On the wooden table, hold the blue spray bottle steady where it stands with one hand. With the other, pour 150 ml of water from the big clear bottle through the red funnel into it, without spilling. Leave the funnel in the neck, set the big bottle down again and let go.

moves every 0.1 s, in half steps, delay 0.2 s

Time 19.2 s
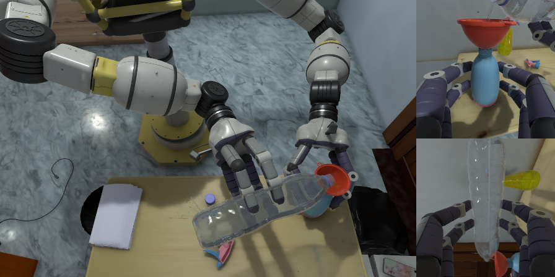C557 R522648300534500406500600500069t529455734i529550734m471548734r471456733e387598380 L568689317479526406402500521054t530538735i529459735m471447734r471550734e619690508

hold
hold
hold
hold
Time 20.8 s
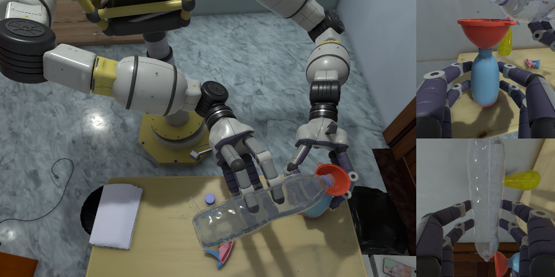C557 R522648300534500406500600500069t529455734i529550734m471548734r471456733e387598380 L568689317479526406402500521054t530538735i529459735m471447734r471550734e619690508

hold
hold
hold
hold
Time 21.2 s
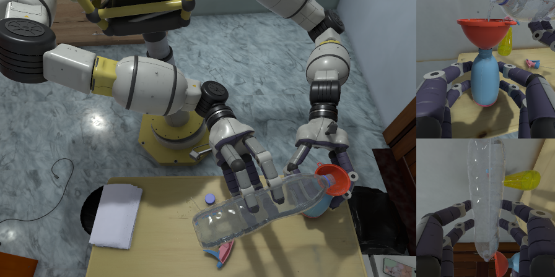C557 R522648300534500406500600500069t529455734i529550734m471548734r471456733e387598380 L568689317479526406402500521054t530538735i529459735m471447734r471550734e619690508

hold
hold
hold
hold
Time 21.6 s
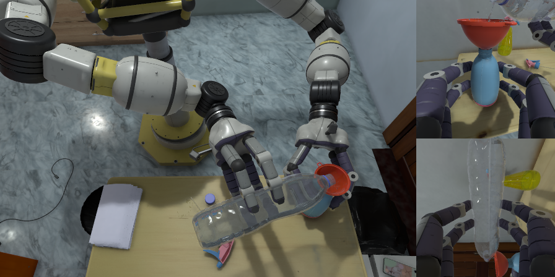C557 R522648300534500406500600500069t529455734i529550734m471548734r471456733e387598380 L568689317479526406402500521054t530538735i529459735m471447734r471550734e619690508

hold
hold
hold
hold
